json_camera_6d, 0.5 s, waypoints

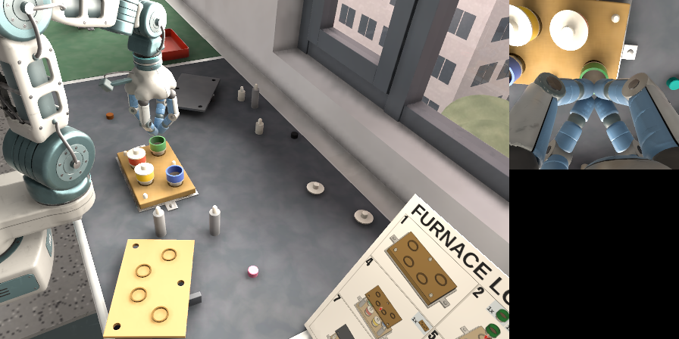R -237 -104 982, -6 76 64, 21 -62 76, 7, tips 0 -13 158, 12 0 158, 0 13 158, -12 0 157. Base. Camera 667, 6 -76 -64
{"arm": {"position": [-0.237, -0.104, 0.982], "rotation": [-0.977, -0.177, 0.120, 0.206, -0.623, 0.755], "gripper": 0.007, "thumb": [0.000, -0.013, 0.158], "index": [0.012, 0.000, 0.158], "middle": [0.000, 0.013, 0.158], "ring": [-0.012, 0.000, 0.157]}, "base": [0.000, 0.000, 0.000]}

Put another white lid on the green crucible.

{"arm": {"position": [-0.220, -0.105, 0.976], "rotation": [-0.976, -0.181, 0.121, 0.209, -0.621, 0.755], "gripper": 0.018, "thumb": [0.000, -0.023, 0.158], "index": [0.022, 0.000, 0.158], "middle": [0.000, 0.023, 0.158], "ring": [-0.023, 0.000, 0.157]}, "base": [0.000, 0.000, 0.000]}
